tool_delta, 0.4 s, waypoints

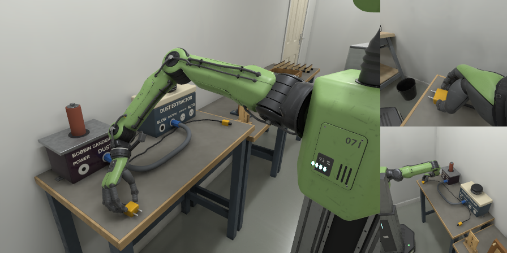R -187 523 564, 42 87 -26, -52 -1 -86, 33, tips 16 26 123, 21 73 125, 4 77 124, -12 79 122. Base. Camera 556, 0 43 90, 100 1 0

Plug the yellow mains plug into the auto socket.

R498501508500499500511t499490501i501505500m500499501r500497500 B499500500
